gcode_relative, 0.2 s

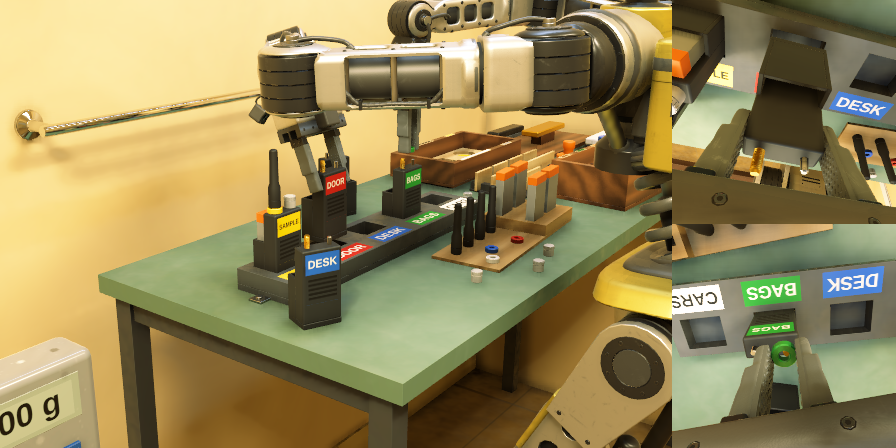R 428 -17 964, -1 0 -100, -19 98 0, 20. L 426 189 942, -38 -2 -93, 6 -100 0, 58. Base. Camera -425 1123 1276, 63 -71 -31, -75 -67 0

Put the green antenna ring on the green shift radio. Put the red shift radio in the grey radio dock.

T1 G91 G1 X9.0 Y1.6 Z1.9 A0.0 B0.1 C-2.3 S0.0
T2 G91 G1 X0.7 Y-0.1 Z0.1 A0.0 B0.0 C0.0 S47.4
